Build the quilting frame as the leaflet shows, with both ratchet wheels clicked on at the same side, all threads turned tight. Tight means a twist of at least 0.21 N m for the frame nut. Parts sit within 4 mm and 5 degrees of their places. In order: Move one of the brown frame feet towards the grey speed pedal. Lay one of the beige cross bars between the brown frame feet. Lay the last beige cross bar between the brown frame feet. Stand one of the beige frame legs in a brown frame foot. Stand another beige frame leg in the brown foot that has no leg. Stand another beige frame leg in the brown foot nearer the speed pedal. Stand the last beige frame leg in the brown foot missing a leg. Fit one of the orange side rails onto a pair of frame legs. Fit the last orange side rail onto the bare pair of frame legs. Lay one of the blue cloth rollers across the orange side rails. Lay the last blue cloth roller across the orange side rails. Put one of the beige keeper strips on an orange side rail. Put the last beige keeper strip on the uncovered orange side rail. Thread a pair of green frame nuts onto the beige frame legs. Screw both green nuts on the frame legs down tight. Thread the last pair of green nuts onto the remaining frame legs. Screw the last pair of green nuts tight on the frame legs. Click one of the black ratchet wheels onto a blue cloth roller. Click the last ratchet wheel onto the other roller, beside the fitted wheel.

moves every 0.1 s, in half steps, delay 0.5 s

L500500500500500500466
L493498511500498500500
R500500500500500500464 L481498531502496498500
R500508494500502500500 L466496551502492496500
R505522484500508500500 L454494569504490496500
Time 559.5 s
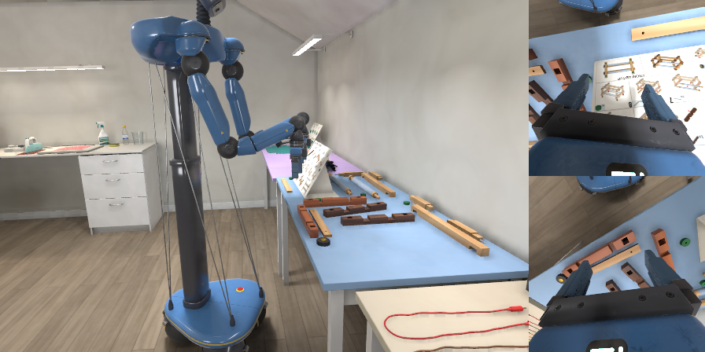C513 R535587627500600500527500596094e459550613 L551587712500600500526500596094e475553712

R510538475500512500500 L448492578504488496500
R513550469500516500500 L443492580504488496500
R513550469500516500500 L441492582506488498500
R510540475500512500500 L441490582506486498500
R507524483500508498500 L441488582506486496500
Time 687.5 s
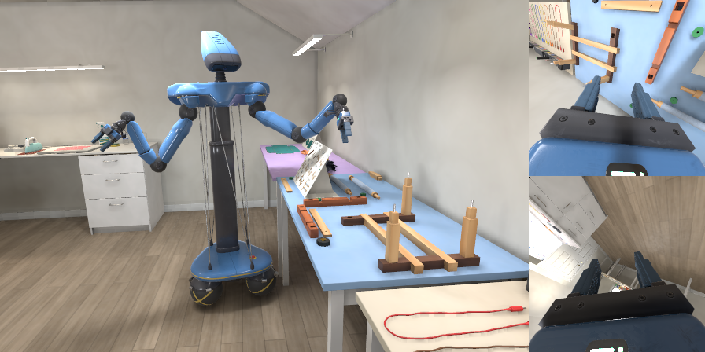C513 R264558722431565468572564474061e337592751 L601552671504578438496562578056e551554746

B459510498
B465508498
B472506499
B479504499
B486503499
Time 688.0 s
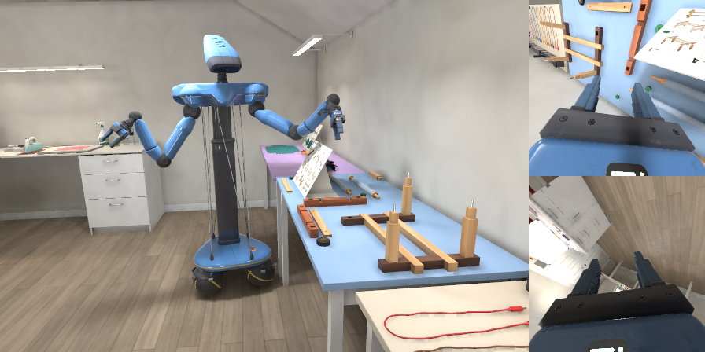C513 R262558756431565468572564473061e335592785 L598552702503578438496562578056e549554778

B494502500
hold
hold
hold
hold
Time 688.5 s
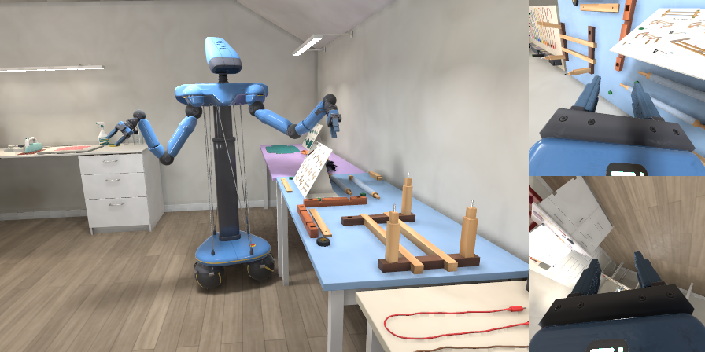C513 R261558774430565469572564473061e334592805 L597552718503578438497562578056e548554796

hold
hold
B499501500
B499502500
B498504500
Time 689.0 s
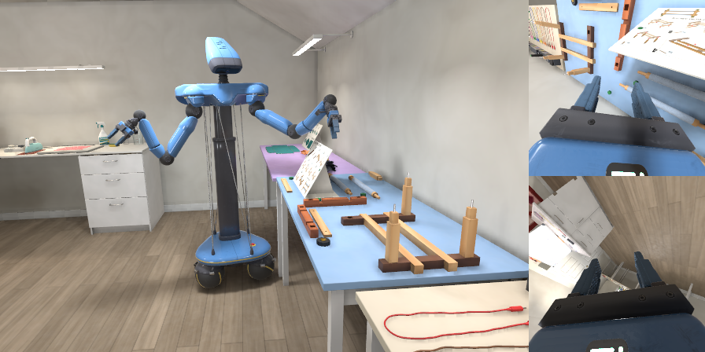C513 R262559773430565469572564473061e334592806 L597553717503579438497562579056e548554797

B496506500
B495507500
B494507499
B494507499
B494508500
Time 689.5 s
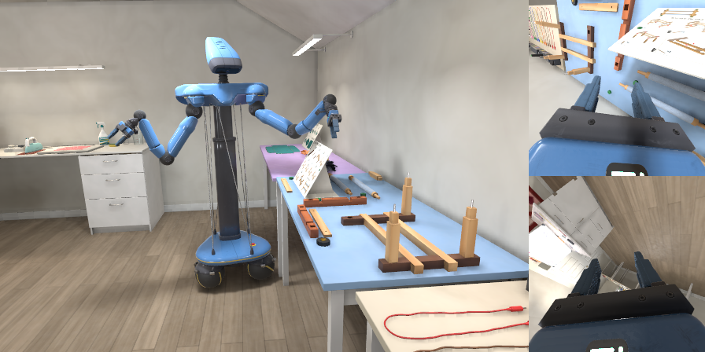C513 R262559774431565469572564473061e335592806 L597552718503579438497562578056e548554798

B495508500
B495507499
B496505499
B497504500
B498503500
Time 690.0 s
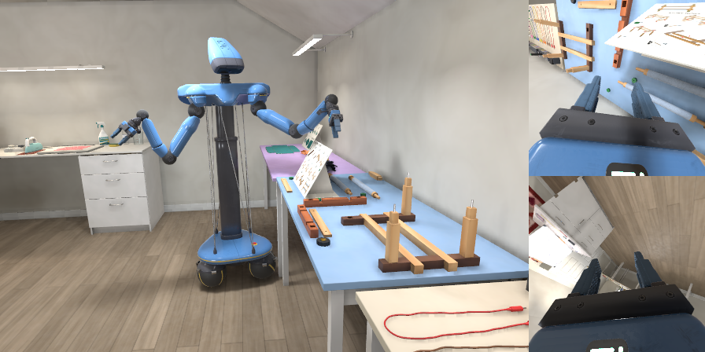C513 R265558778430565469572564473061e337592810 L600552722503578438497562578056e551554801

B498502500
hold
hold
hold
hold
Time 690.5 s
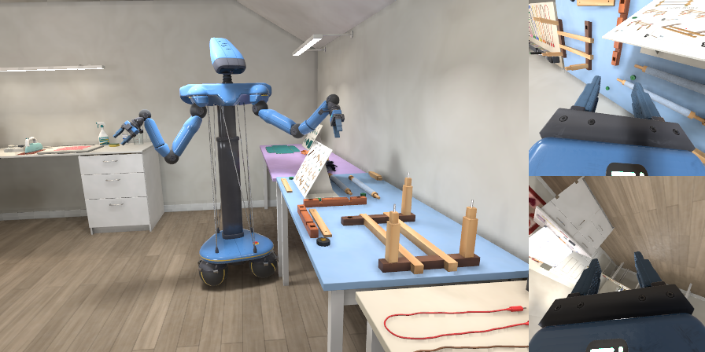C513 R267558782430565469572564473061e340592813 L603552725502578438497562578056e554554804

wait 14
L486502500501496506500
L468504500504490512500
L453508502508486517500
L444508501509484523500
L443506503508482524500
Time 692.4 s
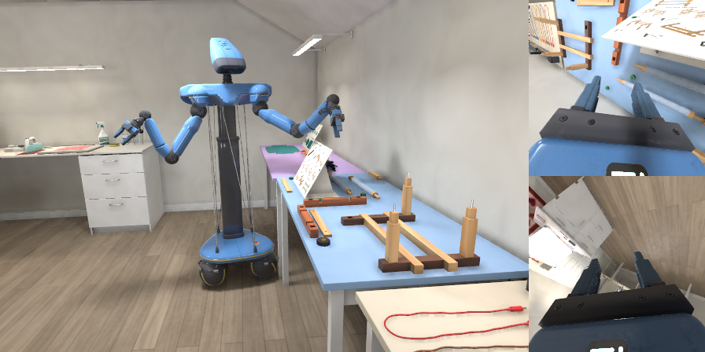C513 R267558782430565469572564473061e341592814 L603552725502578438497562578056e554554805

L447504503508482524500
L457504503505486521500
L472502503503492514500
L486500503502496508500
hold
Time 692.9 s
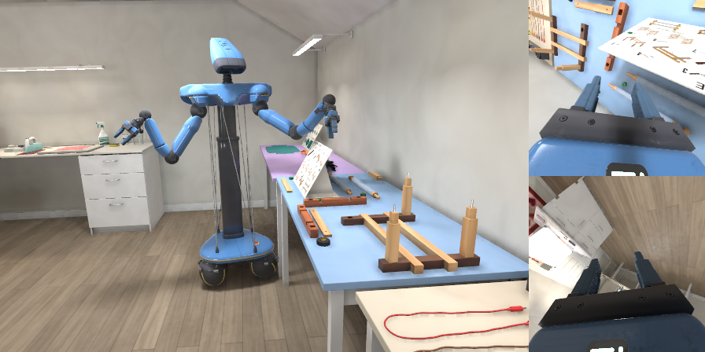C513 R267558782430565469572564473061e341592814 L594554725498581442481557580056e551557803

hold
L500500500
hold
hold
hold
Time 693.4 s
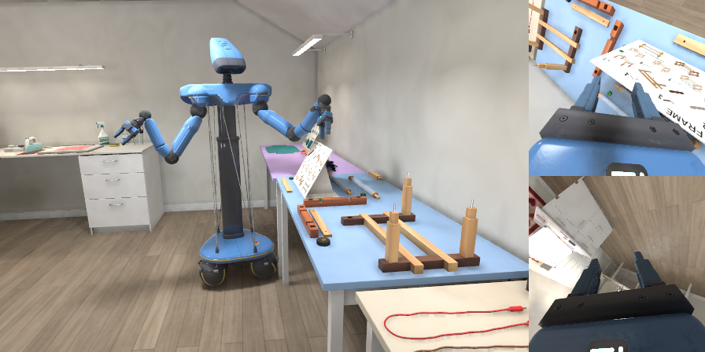C513 R267558782430565469572564473061e341592814 L584555726491583445464549579056e548559802

L498500499
hold
L500500500
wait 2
R500494500 L500494500
R500482500e500482500 L500482500e500484500
R500466500e502466501 L500466500e499466502
R499454502e500456500 L499454502e500456500
R501448503e494452498 L501448503e501452498
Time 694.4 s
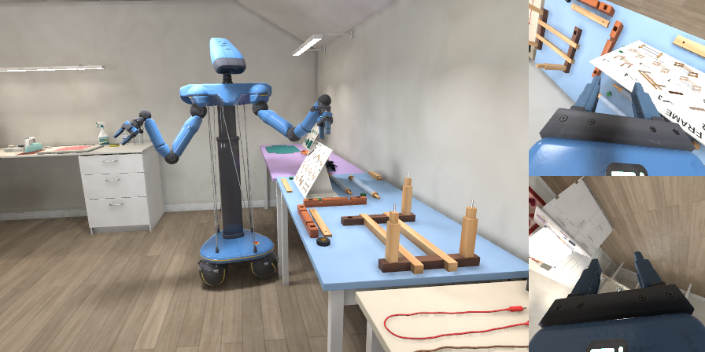C513 R267558782430565469572564473061e341592814 L584555726491583445464549579056e548559802

R499450502e494454498 L500448500e503452499
R500456500e498458499 L500456500e500458500
R500466500e506464502 L500468500e499466502
R500480500e511474505 L500480500e497476505
hold
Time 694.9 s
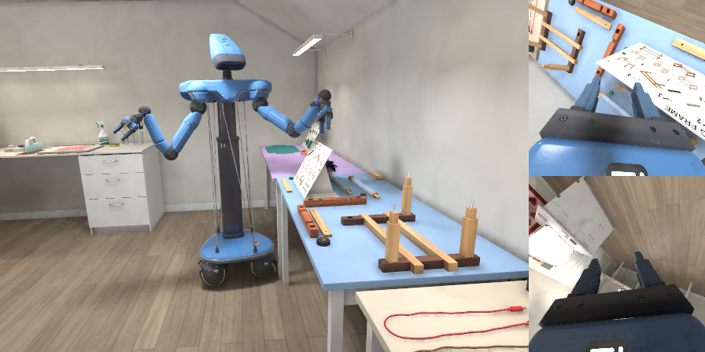C513 R267550782430565469572564473061e340586814 L583546726491583445464549579056e548552802

hold
L500500500
hold
hold
B501499501
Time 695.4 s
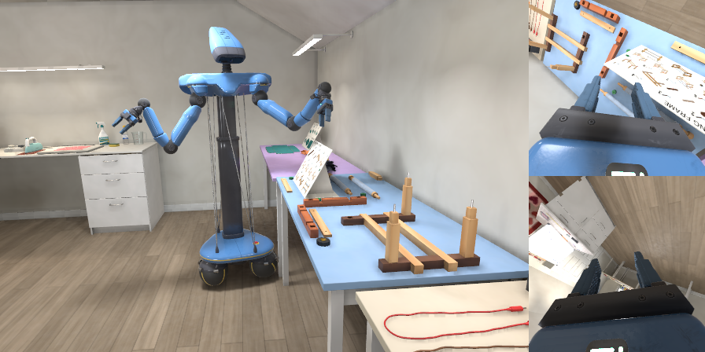C513 R267541782430565469572564473061e340575814 L584537726491583445464549579056e548542802

B504497503
B509495505
B515492508
B520489511
B523487514
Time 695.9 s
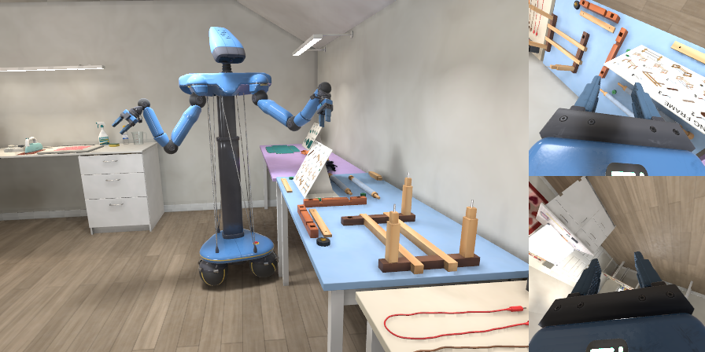C513 R267541782430565469572564473061e341575814 L584537726491583445464549579056e548542802

B527486516
B530484518
B532482520
B534481521
B536481522
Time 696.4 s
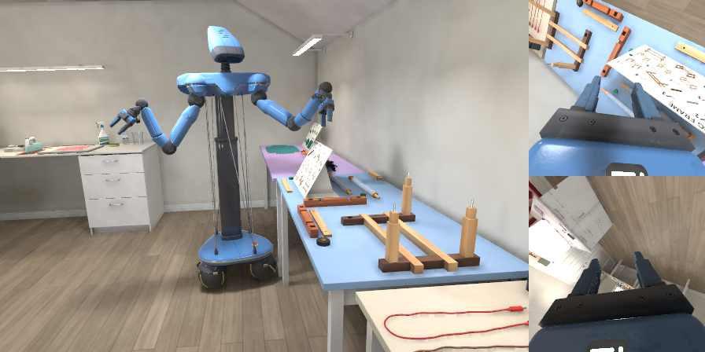C513 R268541769431565467573564475061e340575805 L586537723493583444461549578056e548542798

R500500497 B537480522
B537480522
B536480522
B535481521
B533482520
